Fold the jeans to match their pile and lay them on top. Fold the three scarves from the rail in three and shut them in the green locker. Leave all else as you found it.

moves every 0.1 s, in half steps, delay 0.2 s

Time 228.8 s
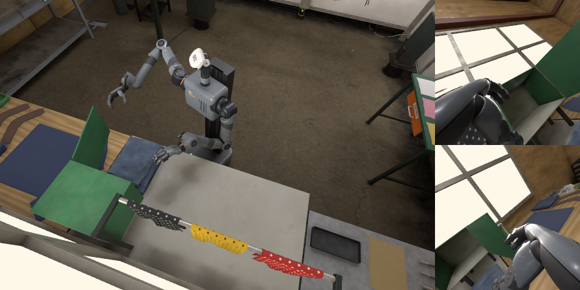C559 R340787496530529409405500468072t516502623i528591624m506591624r483591621e406757611 L425795396436557449545582536072t517497623i528409625m506409625r483409621e527846461

B500500542
B500500548
R503500499 B500500554
L503500499 B500500559
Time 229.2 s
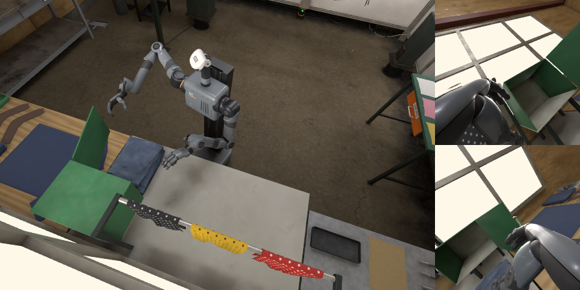C559 R345787478540529413409500458072t516502623i528591624m506591624r483591621e398757601 L442795388443557442540582541072t517497623i528409625m506409625r483409621e535846464

B500500563
B500500567
B500500571
R501500498 B500500575
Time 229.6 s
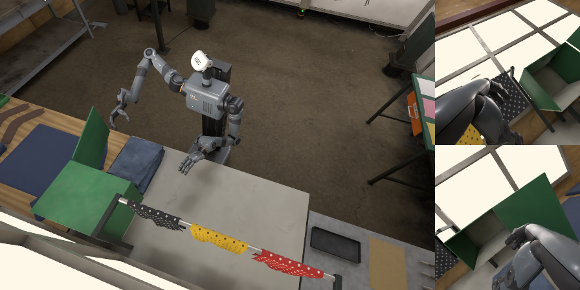C559 R358787452555529422418500442072t516502623i528591624m506591624r483591621e387757583 L468795381454557432533582547072t517497623i528409625m506409625r483409621e546846472

B500500577
B500500580
L502500501 B500500582
B500500584
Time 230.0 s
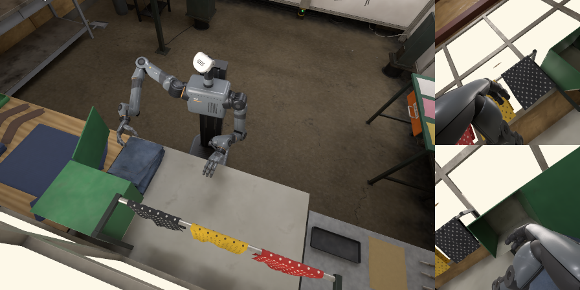C559 R379788422571529436433500425072t516502623i528591624m506591624r483591621e378757556 L503795378470557424521582553072t517497623i528409625m506409625r483409621e558846485

R502498501 B500500584
B500500584
B500500584
B500500583
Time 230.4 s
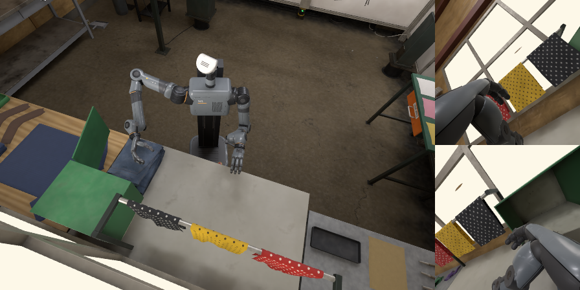C559 R410787396585529456454500411072t516502623i528591624m506591624r483591621e376757526 L541795385490557419507582557072t517497623i528409625m506409625r483409621e568846502

B500500581
B500500579
B500500576
B500500573
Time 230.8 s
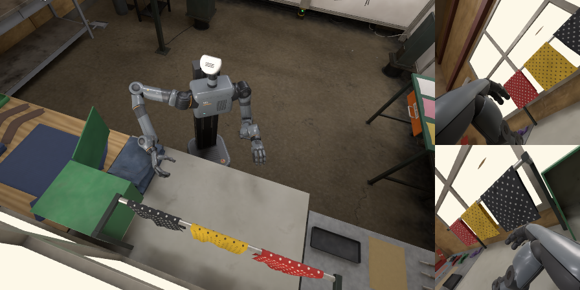C559 R443787381593529476475500403072t516502623i528591624m506591624r483591621e381757496 L572795399508557419494582557072t517497623i528409625m506409625r483409621e573846521

B500500570
B500500566
R497500501 B500500561
B500500556
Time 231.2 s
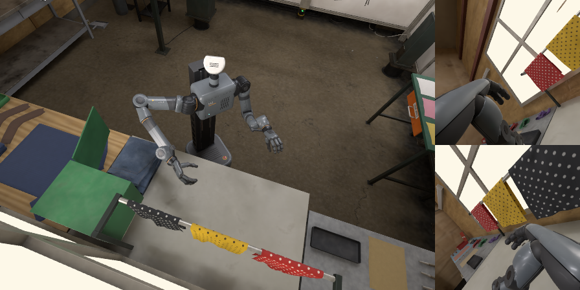C559 R483787372596529500501500400072t516502623i528591624m506591624r483591621e392757471 L604795422529557423480582554072t517497623i528409625m506409625r483409621e574846538

L498500499 B500500550
B500500545
B500500539
B500500533
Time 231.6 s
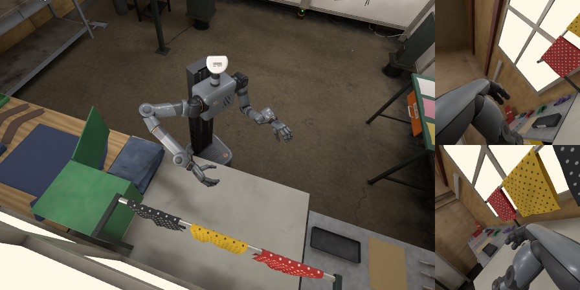C559 R511787372594529517518500402072t516502623i528591624m506591624r483591621e404757454 L621795443542557430471582549072t517497623i528409625m506409625r483409621e571846552

R498500499 B500500526
L499498497 B500500519
B500500513
R496500501 B500500506
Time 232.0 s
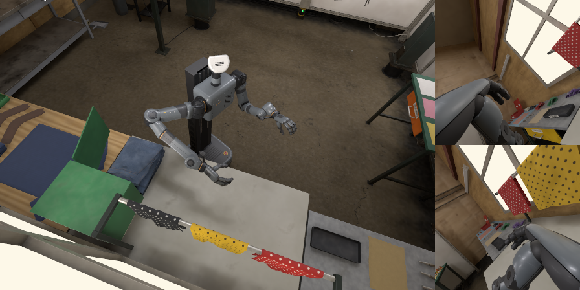C559 R528787375592529527528500404072t516502623i528591624m506591624r483591621e413757445 L630795457549557434466582546072t517497623i528409625m506409625r483409621e569846560

B503500502
R500498500500502500500 B510500500
R503500499 L501502498 B520500499
B530500499
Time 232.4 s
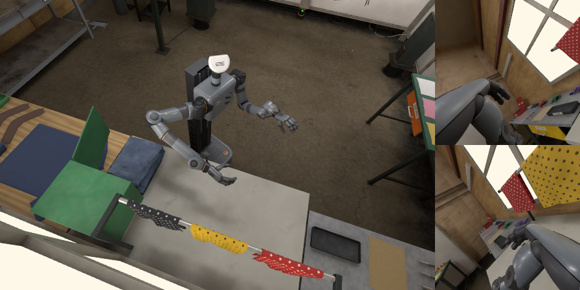C559 R531787375591529529531500405072t516502623i528591624m506591624r483591621e416757443 L632794459551557436465582545072t517497623i528409625m506409625r483409621e568846561

B539500499
B547500499
B554500499
R503500499 B559500499
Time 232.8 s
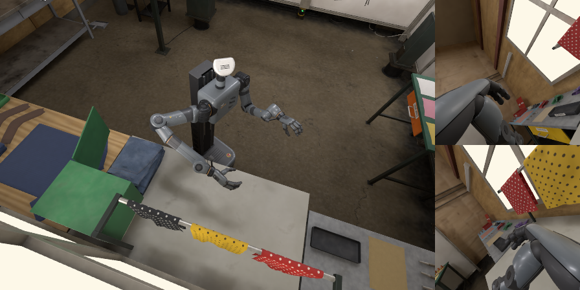C559 R540787367591529528530500404072t516502623i528591624m506591624r483591621e425757435 L641794451551557436465582545072t517497623i528409625m506409625r483409621e578846553

B563500499
B566500499
B567500498
B566500498
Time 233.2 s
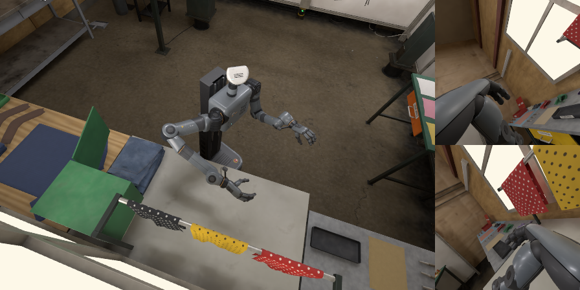C559 R559787350591529528530500404072t516502623i528591624m506591624r483591621e444757418 L660795434551557435465582545072t517497623i528409625m506409625r483409621e597846536

B565500499
B561500499
B555500499
B549500499
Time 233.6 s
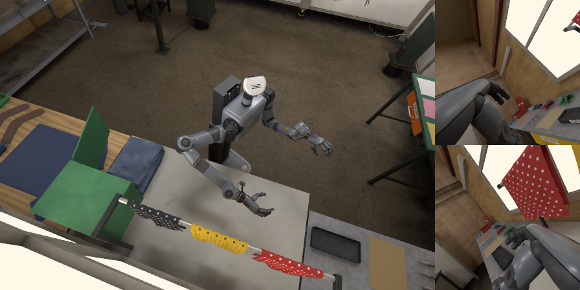C559 R582787331591529528529500404072t516502623i528591624m506591624r483591621e466757399 L683795414550557435465582545072t517497623i528409625m506409625r483409621e620846516

B542500499
B533500499
B524500500
B514500500
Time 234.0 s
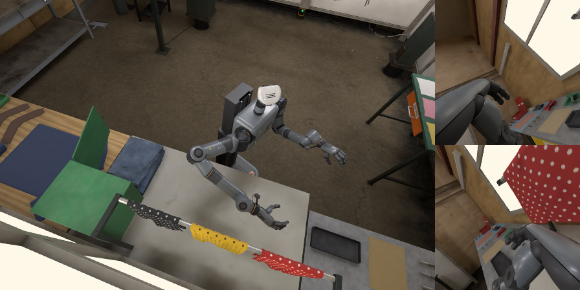C559 R598788316591530528529500404072t516502623i528591624m506591624r483591621e483757385 L700795399550558435465582546072t517497623i528409625m506409625r483409621e637846501

B505500499
B500500495
B499500487
B499500477
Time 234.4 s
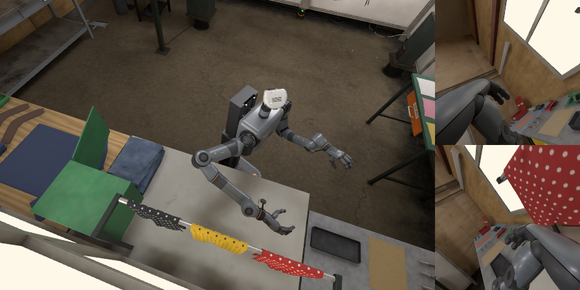C559 R603788311591530528529500404072t516502623i528591624m506591624r483591621e488757381 L705795394550558435465582546072t517497623i528409625m506409625r483409621e642846497

R499502497 B500500469
L499500497 B500500462
B500500455
R497498501 L498498499 B500500448
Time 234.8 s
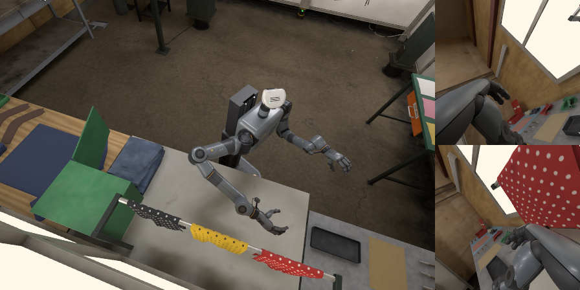C559 R593787310593530522523500403072t516502623i528591624m506591624r483591621e482757386 L700795387546557432468582548072t517497623i528409625m506409625r483409621e643846493

B500500442
R498500499 B500500436
B500500431
L498500499 B500500427
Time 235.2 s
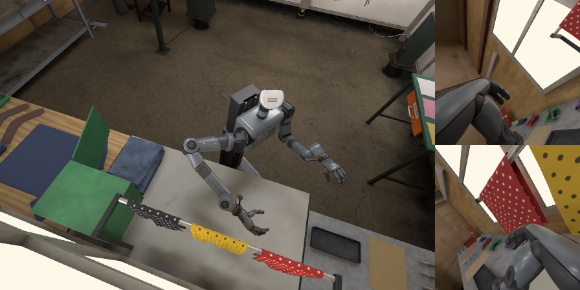C559 R568787308595529507508500400072t516502623i528591624m506591624r483591621e471757401 L685795367535557426476582552072t517497623i528409625m506409625r483409621e646846481

B500500423
B500500421
R499500502 B500500419
B500500417
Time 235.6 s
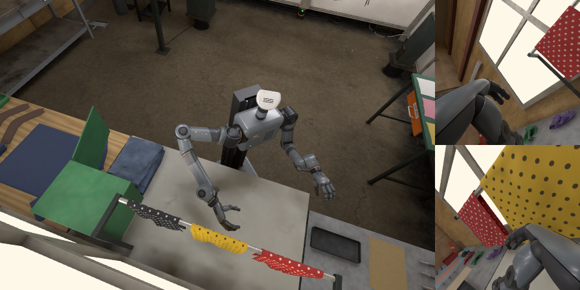C559 R533787313595529486486500401072t516502623i528591624m506591624r483591621e458757424 L660795344518557420488582556072t517497623i528409625m506409625r483409621e647846463

B500500417
B500500419
B500500420
B501500423
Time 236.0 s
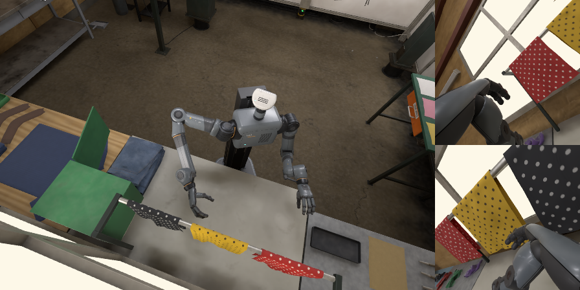C559 R495788327588529463461500408072t516502623i528591624m506591624r483591621e451757453 L626795326497557418502582557072t517497623i528409625m506409625r483409621e643846444

B501500426
B500500431
B499500435
B500500441
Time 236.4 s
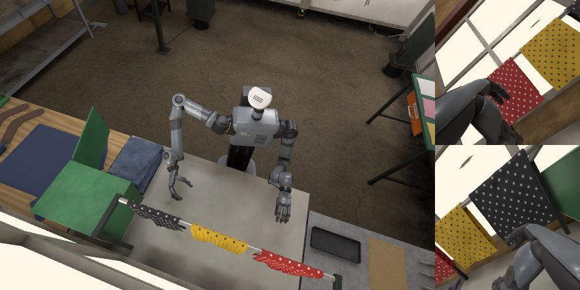C559 R464787348577529443441500419072t516502623i528591624m506591624r483591621e450757482 L591795316478557421515582555072t517497623i528409625m506409625r483409621e635846428

R502498501 B500500448
L503500499 B500500455
R501500496 B500500462
B500500469
